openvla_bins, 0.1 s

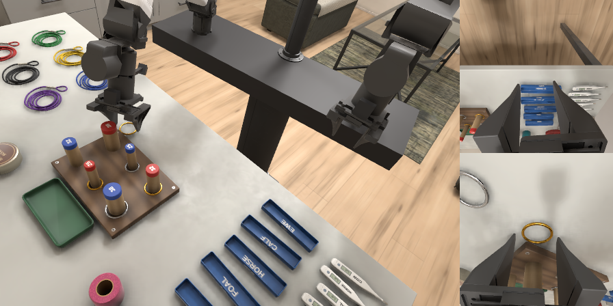R -265 -75 756, -22 86 46, 96 27 -4, 59. L 250 -34 628, -29 75 59, 79 54 -30, 48. Camera 574, 14 -65 -75

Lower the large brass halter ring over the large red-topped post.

128 129 127 126 127 128 201 128 128 128 128 128 128 162
